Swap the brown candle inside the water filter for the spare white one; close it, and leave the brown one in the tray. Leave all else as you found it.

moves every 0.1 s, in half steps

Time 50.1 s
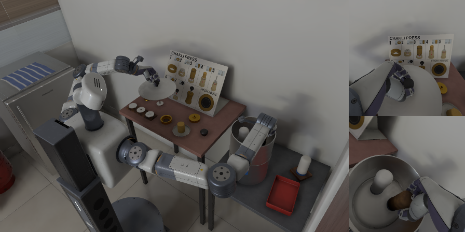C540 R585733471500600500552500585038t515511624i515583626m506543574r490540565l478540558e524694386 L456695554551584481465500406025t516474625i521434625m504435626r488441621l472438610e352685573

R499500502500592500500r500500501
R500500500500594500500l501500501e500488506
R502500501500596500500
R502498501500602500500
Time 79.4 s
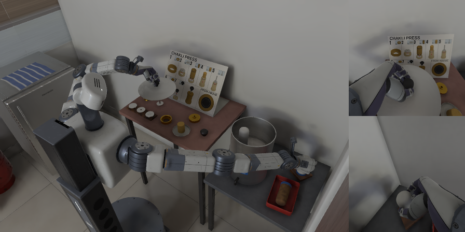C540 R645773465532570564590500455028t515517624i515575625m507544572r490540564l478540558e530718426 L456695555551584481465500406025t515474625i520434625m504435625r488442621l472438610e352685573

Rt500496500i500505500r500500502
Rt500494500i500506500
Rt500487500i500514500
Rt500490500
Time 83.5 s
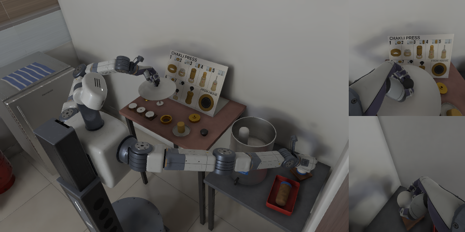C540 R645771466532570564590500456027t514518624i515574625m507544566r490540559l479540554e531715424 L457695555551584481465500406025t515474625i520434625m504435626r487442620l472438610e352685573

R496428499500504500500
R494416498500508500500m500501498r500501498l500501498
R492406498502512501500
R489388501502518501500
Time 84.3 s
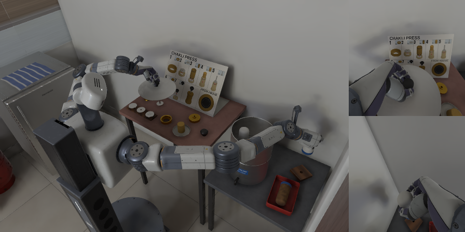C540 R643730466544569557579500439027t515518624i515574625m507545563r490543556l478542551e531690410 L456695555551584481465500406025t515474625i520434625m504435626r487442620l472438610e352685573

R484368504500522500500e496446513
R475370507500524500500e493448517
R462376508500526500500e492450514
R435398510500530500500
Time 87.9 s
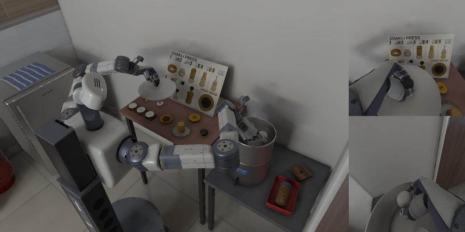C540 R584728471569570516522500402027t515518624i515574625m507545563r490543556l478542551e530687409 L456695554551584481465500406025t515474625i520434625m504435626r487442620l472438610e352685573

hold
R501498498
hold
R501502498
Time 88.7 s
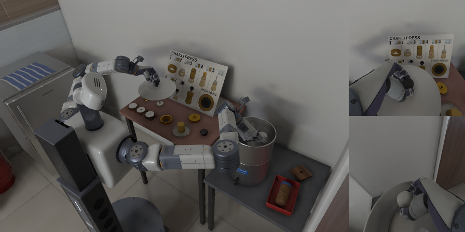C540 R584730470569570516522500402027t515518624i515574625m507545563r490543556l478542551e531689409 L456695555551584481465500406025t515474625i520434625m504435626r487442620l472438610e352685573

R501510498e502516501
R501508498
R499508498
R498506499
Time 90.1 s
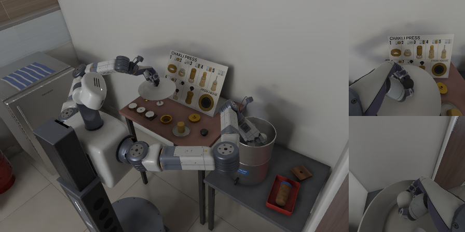C540 R584732470560578516526500404030t516516625i515575625m507545563r490543556l478542551e531690408 L456694555551584481465500406025t515474625i520434625m504435626r487442620l472438610e352685573

R510494501474466567500t499496500i500506500m500500501
R510496503470450566500t499494500i500508500m500499505r500499502l500499501
R509496505464430558500t500496500i500505500m500498507r500498506l501498505
R507498504463412548500t500498500m500498508r500498504l500499504e497482497
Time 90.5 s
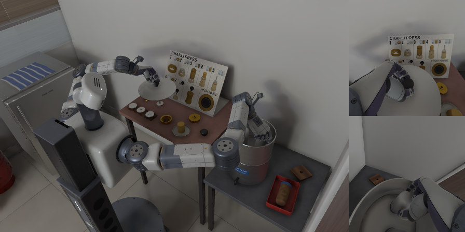C540 R585732471508599506565499424038t515510624i515583625m507543569r490542559l478540554e531687411 L456695555551584481465500406025t515474625i520434625m504435626r487442620l472438610e352685573

R504500501474400526500m500500506r500498506l501499506
R502500499490394507500t500501500r500499505
R499500498500394500500t500501500m500501502r500499505l501499504
R499500498501392498500r500500502l500500502
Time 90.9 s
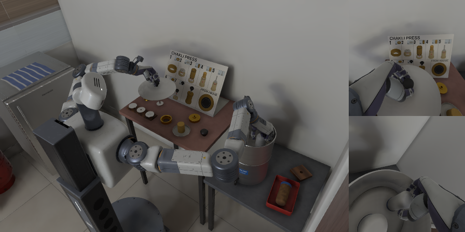C540 R585732470499600500599501488038t515511624i515583625m507544574r490540565l479539559e528689399 L456694554551584481465500406025t515474625i520434625m504435626r487442620l472438610e352685573

R498500499501392498500r500500501
R498500499500392500500
R498498499502396501500
R500500500502400501500
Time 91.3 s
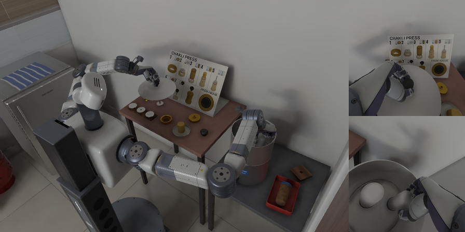C540 R585732471499600499580501560038t515511624i515583625m507544574r490540566l478539559e524694386 L456695554551584481465500406025t515474625i520434625m504435626r487442620l472438610e352685573

R500500500502404499500
R500500500502406499500
R501500498502406501500e511488528
R500500500502404501500
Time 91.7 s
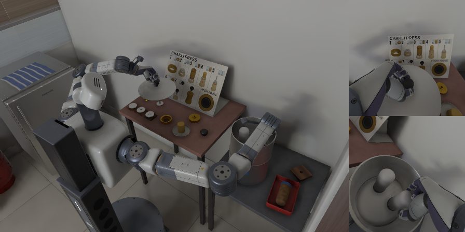C540 R585732470499600499533501594038t515511624i515583625m507544574r490540566l478539559e525694388 L456695554551584481465500406025t515474625i520434625m504435626r487442620l472438610e352685573

R500498500502400501500
R499502502500396500500 Lt503475492i500517495m500507498r500500499
R499500502500400500500e528482612
R499500502500408500500
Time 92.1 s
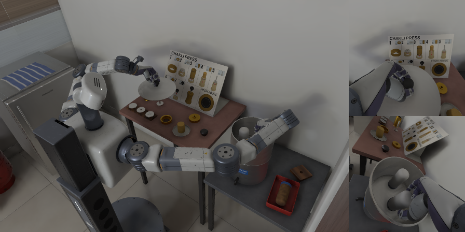C540 R585732470500600500462500592038t515511624i515583625m507544574r490540566l478539559e530691406 L456694554551584481465500406025t514474624i521433626m503435626r487442620l472438610e352685573

R500500500500418500500 Li500517494m501508497r500498502
R498500499500438500500
R498500499498468499500
hold
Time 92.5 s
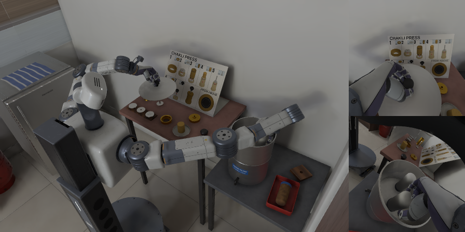C540 R585732471500600500426500568038t515511624i515583625m507544574r490540566l478539559e532690427 L456695555551584481465500406024t514474624i522434625m504435626r488441621l472438610e352685573

hold
hold
R500500500500502500500t500505500i500495500 Lt505475492i498516495r500501500
hold
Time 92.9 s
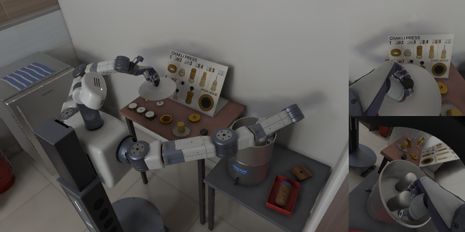C540 R585732471500600500427500568034t515513624i515580625m507544574r490540566l478539559e532690427 L456695555551584481465500406024t514474624i522434625m504435626r488442621l472438610e352685573

R500500500500504500500i500495500
R500500500500506500500t500504500i500495500
R500500500500508500500t500504500i500495500
R501500498500514500500t500504500i501500500
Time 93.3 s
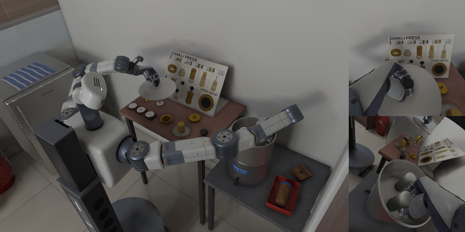C540 R585732471500600500430500571029t515516625i515576626m507544574r490540566l478539559e532690424 L456695555551584481465500406024t515474624i522434625m504435626r488442621l472438610e352685573

R501500498500530500500i501496499
R501500498500548500500t501510498i501489498m500500498r500500498l501500498e493500417
R501500498500574500500t502516497i501482497m500500497r500500497 Lt505474492r500499500
R501500498500594500500i501482497m500500497r500500497l501500497
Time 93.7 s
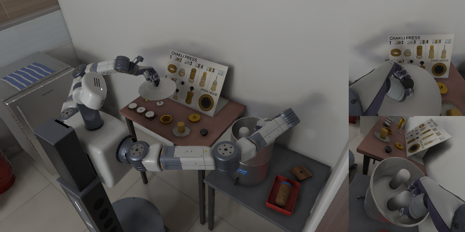C540 R585732471500600499465501594027t515518624i515576625m507544572r490540564l479539558e531690409 L456695555551584481465500406024t515474625i522434625m504435626r488442621l472438610e352685573

R501500498501602498500t502516497i502481496m500500497r500500497
R501500498501602498500m500500497r500500497l501500498
R501500498502600499500m500500497r500500497l501500498
R501500498502596499500m500500497r500500497l500500498
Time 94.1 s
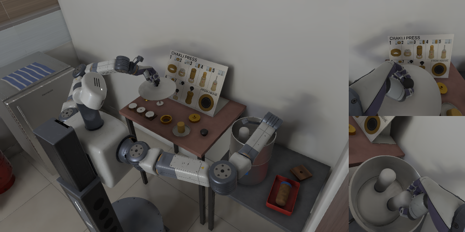C540 R585732471499600500536501593027t515518624i516576625m507544568r490540560l479539555e525694389 L456695555551584481465500406024t515474625i522434625m504435626r488442621l472438610e352685573

R499500498500594500500
R500500500500592500500m500500497r500501497l500500498
R500500500498594499500e500490506
R501500498498600499500m500500497l500501498
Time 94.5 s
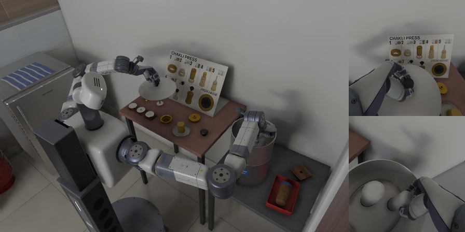C540 R585732471499600500586501551027t515518624i516576625m507544565r490541557l479539553e523694385 L456694554551584481465500406024t515474625i522434625m504435626r488442621l472438610e352684573

R500500500498606499500
R500500500498608499500m500501498r500501499l500501499e523470563
R500500500498608499500
R501498498498608499500
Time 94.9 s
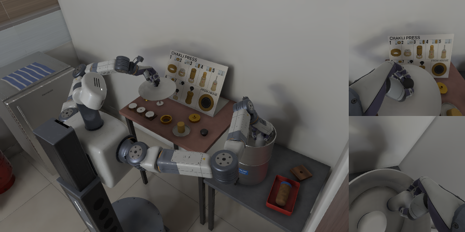C540 R585732471499600500597501476027t516518624i516575625m507545562r490541556l478541551e528689397 L456695554551584481465500406024t515474625i522434625m504435626r488442621l472438610e352685573

R500500500498606499500r499502499l500501499
R500500500498606499500
R500500500500606500500e510480601 Lt506475492
R500500500500606500500e504480601
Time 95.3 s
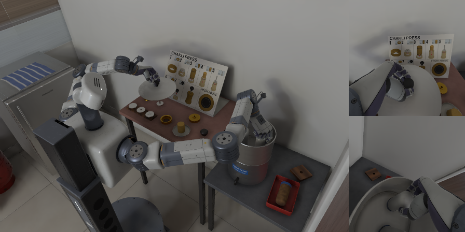C540 R585732471500600500552501415028t515518624i516575625m507545562r490543556l478542551e531685417 L456695554551584481465500406024t516474625i522434625m504435626r488442621l472438610e352685573

R500500500498606501500e493474602
R498502499498606501500e486464613
R500500500498590499500e478466598
R500498500501550498500
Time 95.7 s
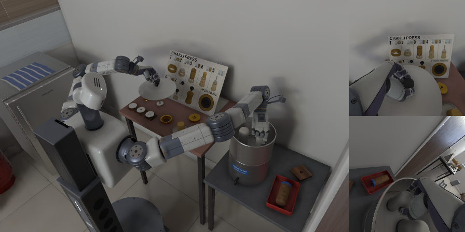C540 R585732471500600499487499401028t516518624i516575625m507545562r490543556l478542551e529679439 L456695555551584481465500406024t517474625i522434625m504435626r488442621l472438610e352685573

hold
Lt503474492
hold
Rt501511498i501490498
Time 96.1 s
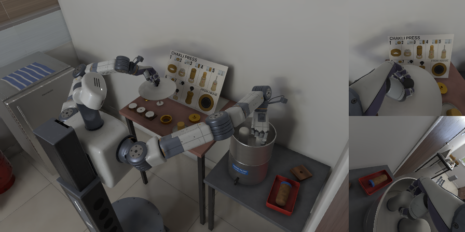C540 R585732471500600500484500401028t516518624i516575625m507545562r490543556l478542551e528678440 L456695554551584481465500406024t516474625i522434625m504435626r488442621l472438610e352685573

R501498498500496500500t500502500i500498500
R501498498500486500500t500498500i500502500
R500500500500468500500t500496500i500503500
R500500500500444500500t500494500i500506500m500499502r500499501l500499501e501476452
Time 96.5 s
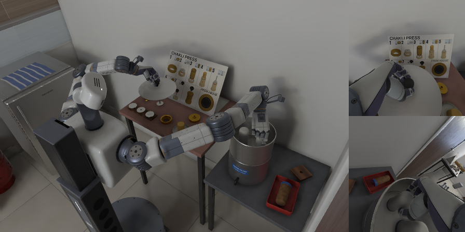C540 R585732471500600500501500400032t516514624i516578625m507545562r490543556l478542551e529677437 L456695555551584481465500406024t516474625i522434625m504435626r488442621l472438610e352685573

R501500498500418500500t499495500i500506500m500499506r500499502
R499500498500398500500i500504500m500500507r500498506l500499504
R498500499500392500500m500500506r500499504l501499503e502510392
R500500500502392501500m500500506r501497504l501499506e501534388 Lr500501500
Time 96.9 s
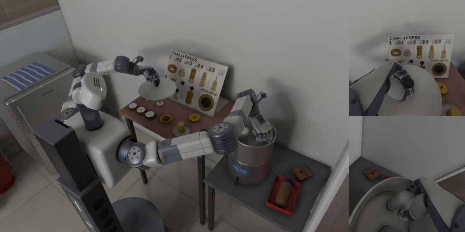C540 R585732471500600500567500426038t515510624i516583625m507544570r490541561l478540554e529675419 L456695554551584481465500406024t516474625i522434625m504435626r488442621l472438610e352685573

R500500500502392501500r501498504e497554387
R500498500500392500500r500499503l501499504
R500500500500392500500t500501500m500500501l500500502
R498500499502392501500r500501501l500500501
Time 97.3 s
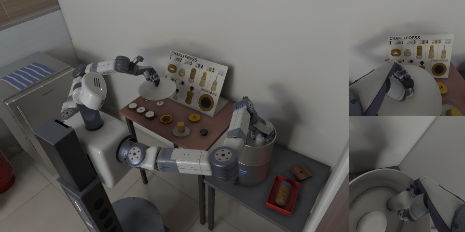C540 R585732471499600499600501495038t515510624i516583625m507544574r490539564l478539559e527685398 L456694554551584481465500406024t516474625i522434625m504435626r488443621l472438610e352685573

R499500498502392501500r500501501
R501500498502396501500r500501501
R500502500502400501500r500500501
R500502500502406501500r500500501 Lt502475492
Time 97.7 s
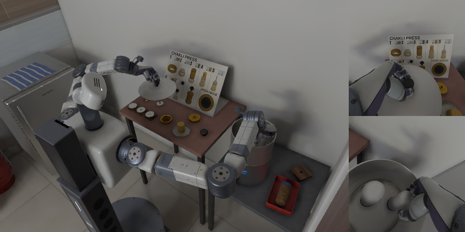C540 R584732471500600499577501564038t515511624i516583625m507544574r490540565l478539559e523693385 L456694554551584481465500406024t516474625i522434625m504435626r488443621l472438610e352685573

R502500501502406501500
R502500499502408501500e507484519
R500500500500408500500
R501498498500408500500
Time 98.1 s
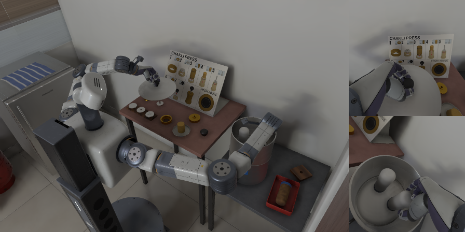C540 R585732470500600499521501598038t515511624i516583625m507544574r490540566l478539559e524691388 L456694554551584481465500406024t515474625i522434625m504435626r488443621l472438610e352685573

R500500500500404500500
R499500502502398501500
R499500502502398501500
R499502502500412500500
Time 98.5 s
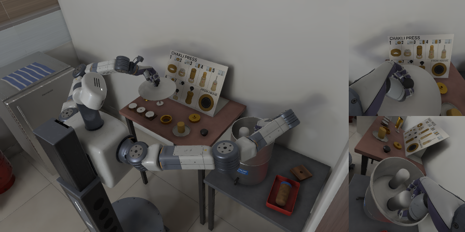C540 R585732470500600500459500591038t515511624i516583625m507544574r490540566l478539559e530687407 L456695554551584481465500406024t515474625i522434625m504435626r488443621l472438610e352685573

R499502502500426500500
R498500499500436500500
R498500499498462499500
R498500499498486499500 Lt504475492
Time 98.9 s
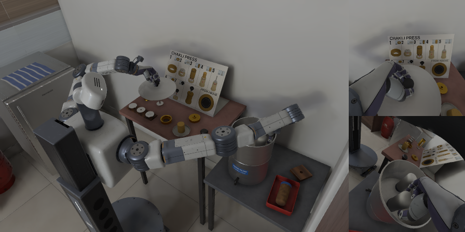C540 R585732471500600500424500565038t515511624i516583625m507544574r490540566l478539559e532688428 L456695555551584481465500406024t515474625i522434625m504435626r488443621l472438610e352685573

hold
R501500498
hold
hold
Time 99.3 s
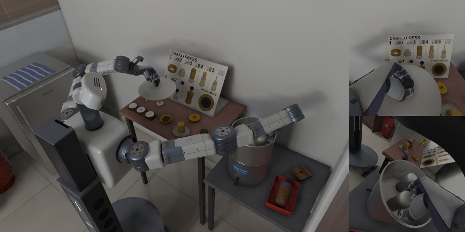C540 R585732471500600500424500565038t515511624i516583625m507544574r490540566l478539559e532689429 L456695555551584481465500406024t515474625i522434625m504435626r488443620l472438610e352685573

Rt500505500i499495500
R501500498500502500500
R501500498500504500500i500495500
R500498500500506500500t500504500i500495500
